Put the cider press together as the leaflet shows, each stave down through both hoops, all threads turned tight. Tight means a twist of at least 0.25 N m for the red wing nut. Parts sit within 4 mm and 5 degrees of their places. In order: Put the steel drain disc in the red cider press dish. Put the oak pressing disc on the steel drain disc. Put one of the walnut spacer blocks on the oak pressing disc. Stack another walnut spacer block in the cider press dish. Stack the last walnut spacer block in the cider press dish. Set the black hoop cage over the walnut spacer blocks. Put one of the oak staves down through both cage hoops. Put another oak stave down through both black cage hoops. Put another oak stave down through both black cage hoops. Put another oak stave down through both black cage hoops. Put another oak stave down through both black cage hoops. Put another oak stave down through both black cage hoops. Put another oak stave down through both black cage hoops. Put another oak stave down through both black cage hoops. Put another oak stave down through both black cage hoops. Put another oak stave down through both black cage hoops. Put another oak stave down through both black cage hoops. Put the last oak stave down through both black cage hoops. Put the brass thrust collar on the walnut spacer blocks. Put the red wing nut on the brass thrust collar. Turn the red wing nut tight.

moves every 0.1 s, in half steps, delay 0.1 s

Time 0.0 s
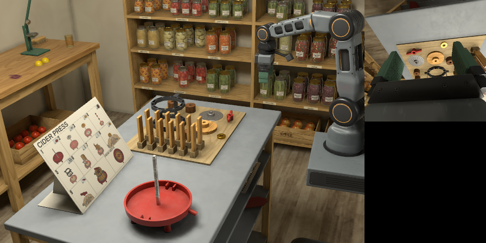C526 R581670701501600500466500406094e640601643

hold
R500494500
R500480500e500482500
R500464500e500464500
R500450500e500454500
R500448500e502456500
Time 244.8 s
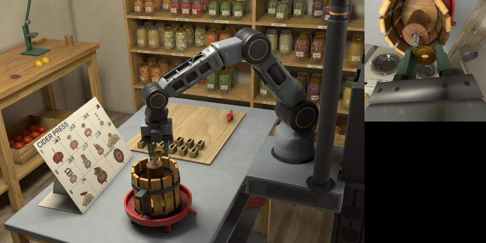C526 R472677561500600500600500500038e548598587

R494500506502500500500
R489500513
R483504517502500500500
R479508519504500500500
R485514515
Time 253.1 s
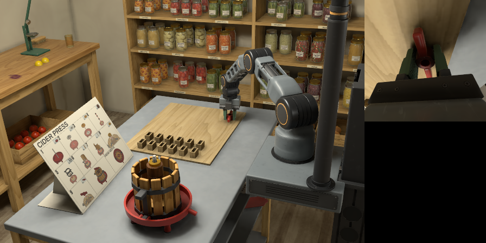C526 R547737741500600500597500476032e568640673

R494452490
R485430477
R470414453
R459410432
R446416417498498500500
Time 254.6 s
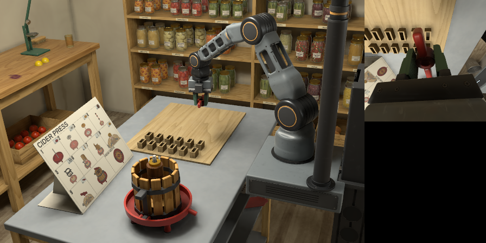C526 R509690684500600499597500478032e561598633

R433456391
R435458391
R435460389498498500500
R434462387
R434464387
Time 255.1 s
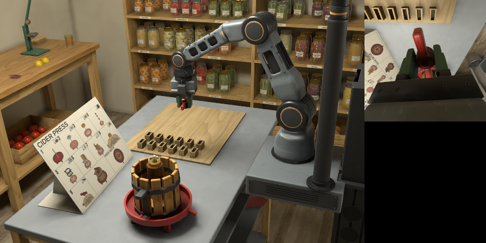C526 R492679656500600499598500479032e559593620

R434466387
R436468385500498500500
R438470383
R440474383
R442476381
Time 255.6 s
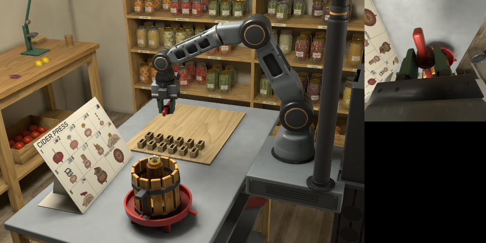C526 R475671627500600499598500480032e555593610

R442478379500498500500
R446482376
R450486376
R456490374
R462496372
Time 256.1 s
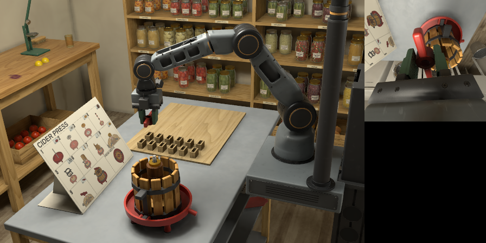C526 R461666596500600500598500481032e546598600

R472506371500498500500
R484518375
R507532394
R526542421
R536538456
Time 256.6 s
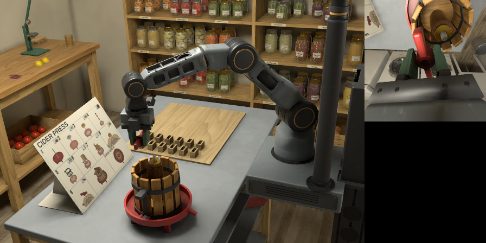C526 R458671565501600501598500482032e538606588

R531528482
R518514499
hold
hold
hold
R500498500
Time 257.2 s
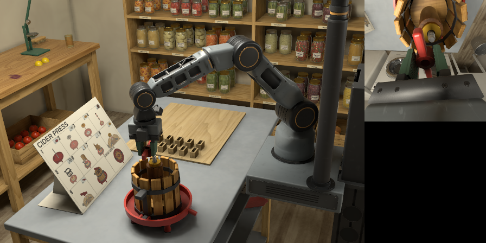C526 R463676561500600500598500482032e541604586

R502498502
R510498508
R519500517500500502500
R523506519
R521512517
R512516509
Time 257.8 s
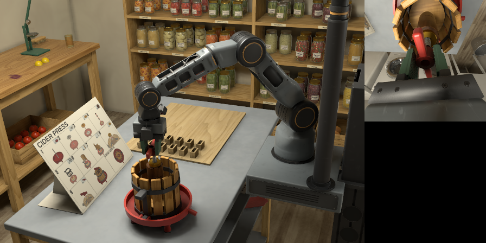C526 R467677564499600500598501482032e544601587

R504516504500502500500
R500514500500514500500
R500510500500532500500
R500504500500560500500
R500502500500584500500
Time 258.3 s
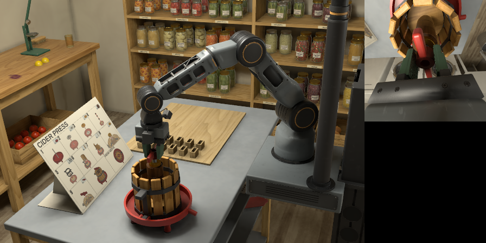C526 R468681565500600500594500466032e544601588

R500502500500596500500
R500502500500598500500
R500502500498600500500
R500502500498600500500
R500502500498600500500
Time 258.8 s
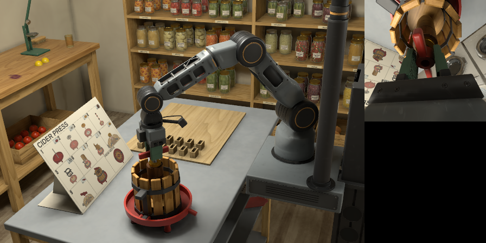C526 R468681565500600500535500406032e544601587

R500502500498600500500
R500502500498600500500
R500500500498596500500
R500500500498578500500
R500500500498558500500
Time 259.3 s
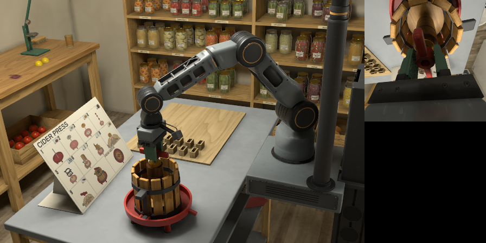C526 R468681565500600501451501413032e544601587

R500500500498532500500
hold
hold
R500502500498500500540
R500502500498500500540
R500502500498500500540
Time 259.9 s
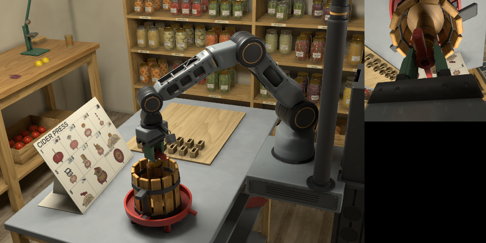C526 R468681565500600501435500424032e544601587

R500502500498500500540
R500500502500500500540
R500498502500500500540
R500498500500500500533
hold
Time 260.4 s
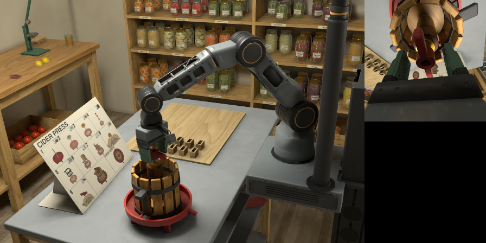C526 R468681565500600500435500424070e544601587

hold
hold
R500500502
R503494516
R502490536500498502500
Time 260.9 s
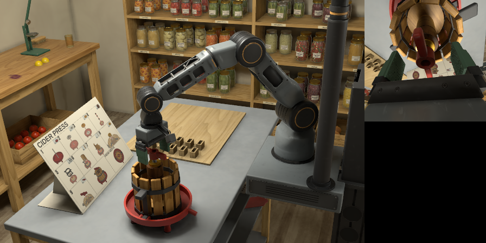C526 R468681565500600500435500424090e544601587

R483490563500488502500
R470496580500480500500
R486502581500476498500
R519502567500474500500
R556500539502474502500
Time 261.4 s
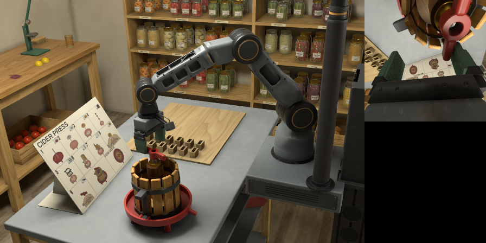C526 R465680582500600500446500416090e544600593

R577500512502474500500
R579502476500474500500
R568502451500474500500
R535500436500474498500
R499500434500474498500
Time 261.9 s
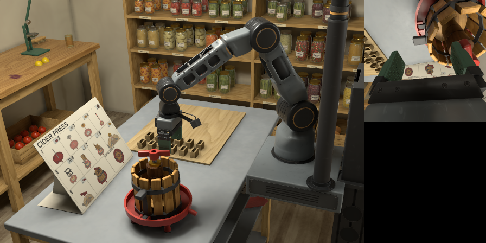C526 R482680579499600500467500405090e557592595

R453502444500474498500
R420502460500474500500
R397500487500474500500
R393500515500474500500
R410502544500474502500
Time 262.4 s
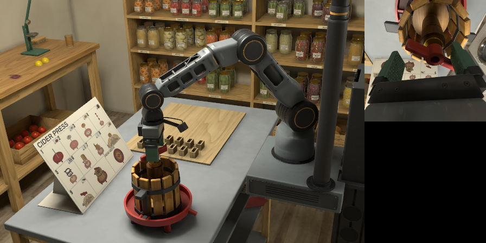C526 R465680569500600501491501400090e545600589

R441502561498474502500
R485500567500476502500
R523500565500476502500
R558500549500474502500
R579500528500474500500
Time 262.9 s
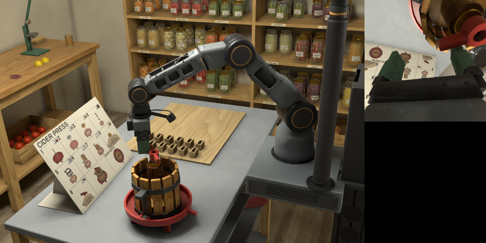C526 R459681584500600500514500401090e538604594

R582500496502474500500
R566502467502474500500
R531502440500474498500
R494502426500474498500
R452500424500474498500
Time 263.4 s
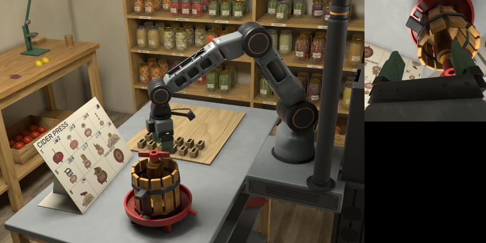C526 R474681578499600500537500407090e551596594

R421500432500474500500
R404500455498474500500
R403502483500474500500
R421500520500474502500
R448502549500476502500
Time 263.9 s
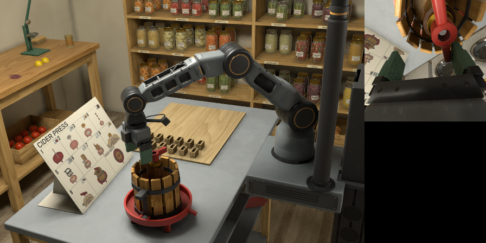C526 R453681566500600501558500418090e535609587

R487500571500476502500
R524502577500474500500
R555500563500474500500
R570500545500474500500
R570500507500474500500
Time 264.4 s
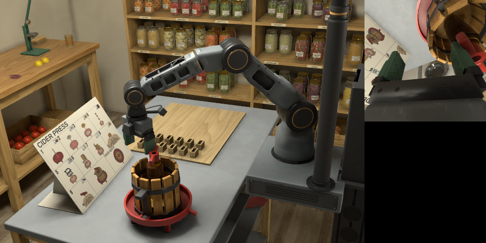C526 R456682582500600500575500434090e535607593

R559500469500474500500
R533502430500474500500
R504502408500474500500
R469500399500474498500
R445500407500474498500
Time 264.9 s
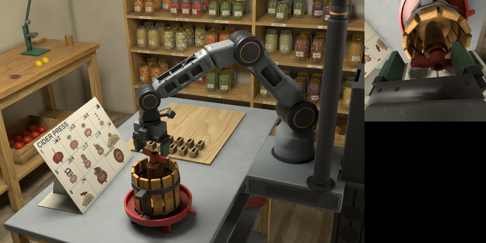C526 R465682569499600500588501453090e543601590

R429502437500474500500
R425502472500474500500
R435500517500474502500
R450500552500474502500
R480500579498474502500
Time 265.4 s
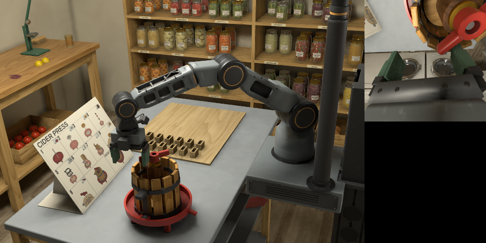C526 R448682561500600501597500476090e529617583

R508502586498476500500
R538500572500474502500
R556500543502474502500
R566500501502474500500
R566502463500474498500
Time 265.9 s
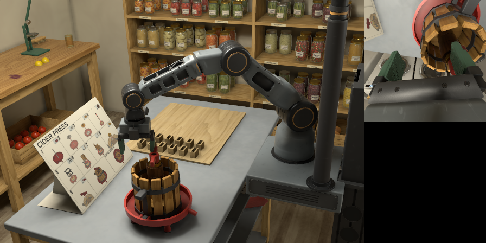C526 R455683577499600500600501498090e534609591

R552502423500474498500
R540500408500476500500
R530500449500484500500
R526500507
R517500527
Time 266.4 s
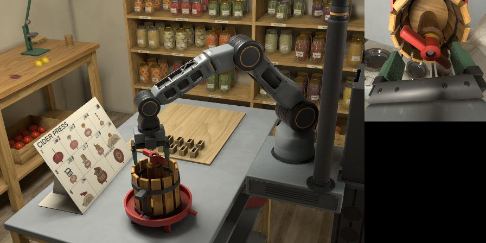C526 R466683562499600500598501518090e542603586

R507500514
hold
R500500500500500500494
hold
hold
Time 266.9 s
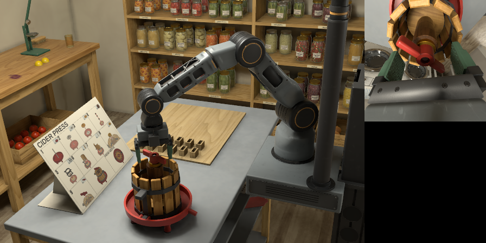C526 R468683565499600500598501517090e544601587

hold
hold
hold
R500500500500500500494
hold
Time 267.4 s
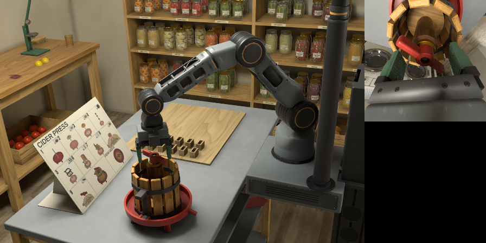C526 R468683565499600500598501517080e544601587

R500500500500500500494
hold
R500500500500500500494
hold
R500500500500500500494
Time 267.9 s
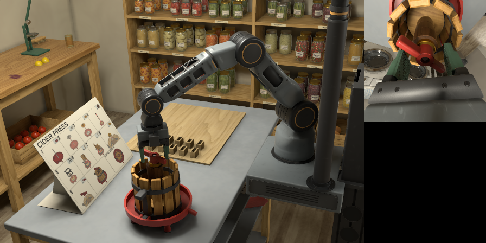C526 R468683565499600500598501517066e544601587

hold
R500500500500500500494
hold
R500498500500500500494
hold
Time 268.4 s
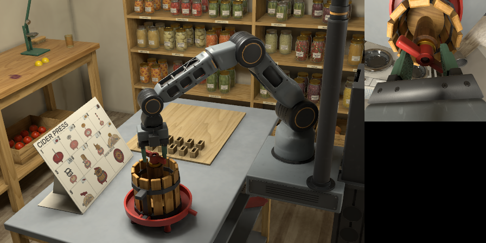C526 R468683565499600500598501517050e544601587

R500500500500500500494
hold
R500500500500500500494
hold
R500500502500502500494
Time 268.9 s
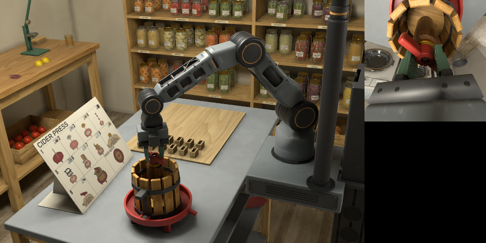C526 R468683565499600500598501518036e544601587

hold
R500500500500500500494
hold
hold
hold
R500500500500520500500
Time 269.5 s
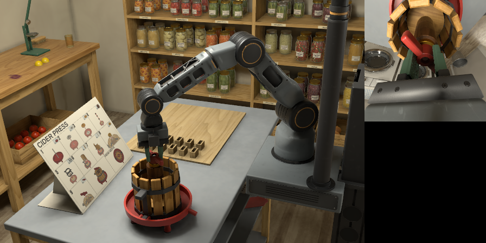C526 R468683565500600500599500517030e544601587

R500500500500540500500
R500500500500556500500
R500500500500562500500
R500500500500560500500
R500500500500552500500
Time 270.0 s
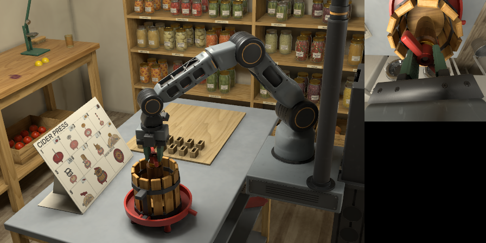C526 R468683565500600500597501476030e544601587

R500500500498542500500
R500500500498536500500
R500500500500532500500
R500500500500534500500
R500500500500534500500
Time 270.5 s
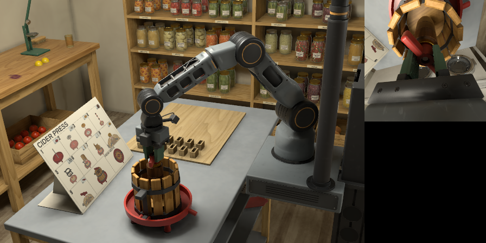C526 R468683565500600500582501443030e544601587

R500500500500532500500
R500500500500532500500
R500500500498534500500
R500500500498536500500
R500500500498534500500
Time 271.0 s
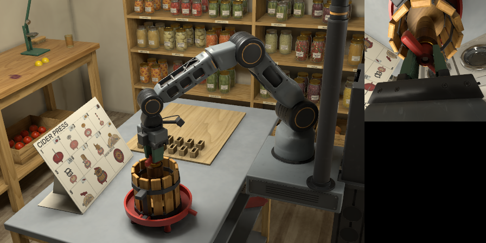C526 R468683565500600500563501422030e544601587

R500500500500498500500
hold
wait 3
R500500500500496500516
hold
hold
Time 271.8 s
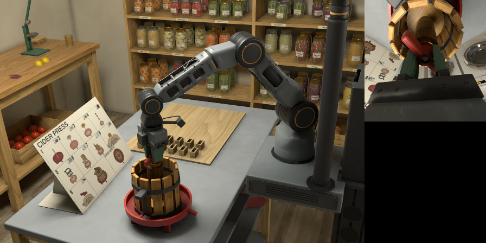C526 R468683565500600500561500420030e544601587

hold
hold
hold
hold
R500492500
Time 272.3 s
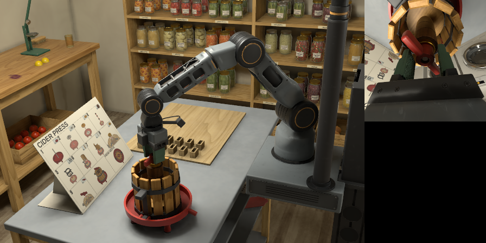C526 R468683565500600500561500421046e544601587

R500480500
R508462504
R518446507500500500525
R535434510
R549430516
